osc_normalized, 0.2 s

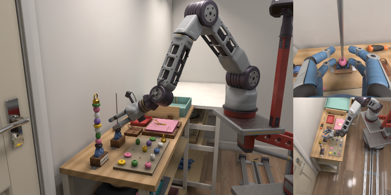R 939 132 892, 75 -39 -54, -46 -89 0, 32, tips 18 -24 146, 18 24 146, -18 25 146, -18 -25 147. Base. Camera 899 1131 1243, -9 -97 -24, -100 10 -1

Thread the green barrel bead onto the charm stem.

[-0.003, 0.002, 0.001, 0.000, 0.000, 0.000, 0.44, 0.000, 0.000, 0.000, 0.000, 0.000, 0.000, 0.000, 0.000, 0.000, 0.000, 0.000, 0.000, 0.000, 0.000, 0.000]
